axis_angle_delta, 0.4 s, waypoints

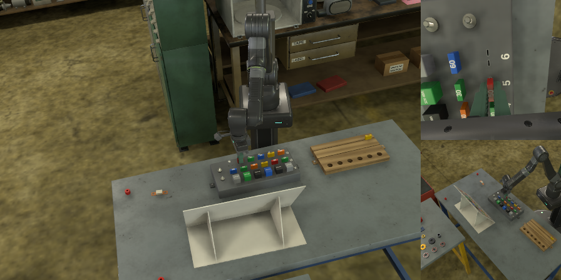R 531 -135 74, 0 0 -100, -97 -24 0, 8. Base. Camera 1976 -103 1406, -76 -8 -64, -2 100 -9

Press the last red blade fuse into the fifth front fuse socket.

position: 0.0 0.0 -1.2; rotation: 0.34 0.04 0.94 0.3; gripper: 0.0
base: 0.0 0.0 0.0
